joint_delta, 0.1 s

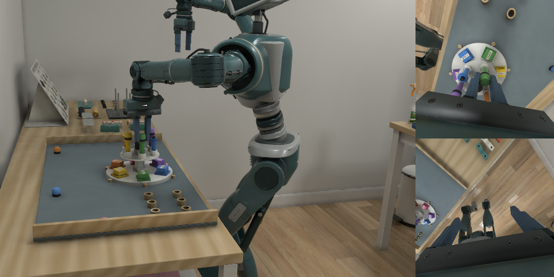R joints 139 42 -109 106 -52 96 -120, 377 -175 389, 0 0 -100, 0 -100 0, 110. L joints 48 98 -54 130 -90 82 -9, 295 387 155, 0 0 -100, 68 73 1, 23. Torso joints 401. Base. Camera -329 1688 557, 29 -92 -27, -95 -31 4

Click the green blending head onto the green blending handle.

R502501501500501502500500 L501502503501506505499510 B500500500
